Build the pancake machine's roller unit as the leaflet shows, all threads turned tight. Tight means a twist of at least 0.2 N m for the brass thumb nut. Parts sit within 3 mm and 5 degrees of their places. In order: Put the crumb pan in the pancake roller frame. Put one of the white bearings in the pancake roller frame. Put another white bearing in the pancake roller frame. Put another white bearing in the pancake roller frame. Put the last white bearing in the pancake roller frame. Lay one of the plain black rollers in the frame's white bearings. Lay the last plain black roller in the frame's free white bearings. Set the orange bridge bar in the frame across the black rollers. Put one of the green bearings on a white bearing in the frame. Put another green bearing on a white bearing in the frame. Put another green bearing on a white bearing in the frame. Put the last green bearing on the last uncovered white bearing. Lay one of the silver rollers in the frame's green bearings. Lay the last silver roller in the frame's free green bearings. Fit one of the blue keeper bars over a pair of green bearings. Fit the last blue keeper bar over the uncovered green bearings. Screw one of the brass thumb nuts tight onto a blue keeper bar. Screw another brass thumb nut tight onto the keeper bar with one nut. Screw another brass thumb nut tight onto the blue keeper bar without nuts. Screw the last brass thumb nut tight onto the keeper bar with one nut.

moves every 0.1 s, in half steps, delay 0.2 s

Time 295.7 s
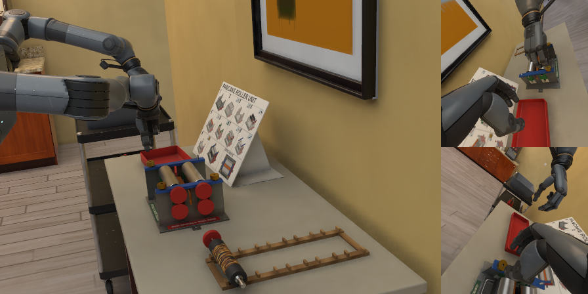C518 R434622650500600499490501599034t517521623i526572624m506572625r487541567e423560539 L428605705500600500418500557035t517478623i526428625m506427624r487460566e325532725

R497500505 L496500503 B500500545
L495500505 B500500557
L495500505 B500500565
L496500503 B500500570
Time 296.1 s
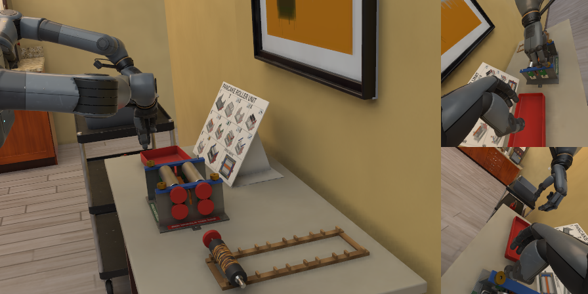C518 R430622659500600500482500598034t517521623i526572624m506572625r487541567e427560547 L420605712500600500414500551035t517478623i526428625m506427624r487460566e315531725

R500500500500498500500 L498500500500498500500 B500500572
B500500570
B500500565
B500500556
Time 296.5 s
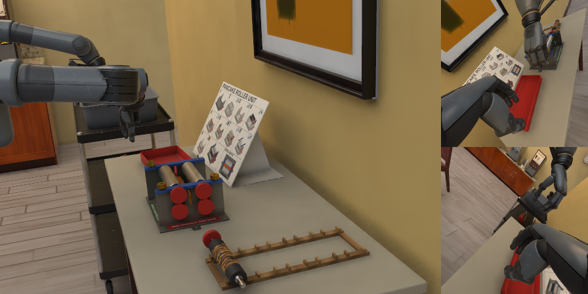C518 R414622681500600499461501592034t517521623i526572624m506572625r487541567e435560571 L393605731500600499405500531035t517478623i526428625m506427624r487460566e288531721

R500498498 L502498498 B500500544
B500500531
B500500516
R505500495 L506500497500502500500 B503500504
